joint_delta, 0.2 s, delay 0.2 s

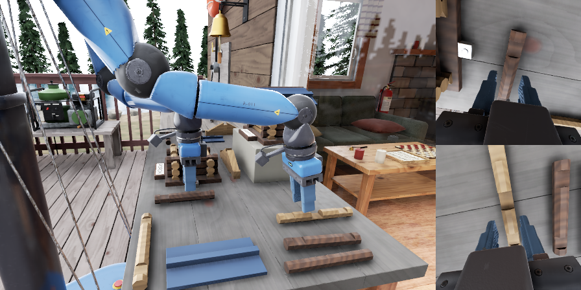R joints 4 27 56 1 -71 -3, 630 -254 54, 20 0 -98, -2 -100 0, 36. L joints -48 13 78 0 -91 49, 368 -108 54, 0 1 -100, 2 -100 -1, 36. Torso joints 794. Base. Camera 314 -715 362, 20 93 -31, 98 -21 2

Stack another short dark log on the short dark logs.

R503507485499512499500 L498502490501510493500 B500500500
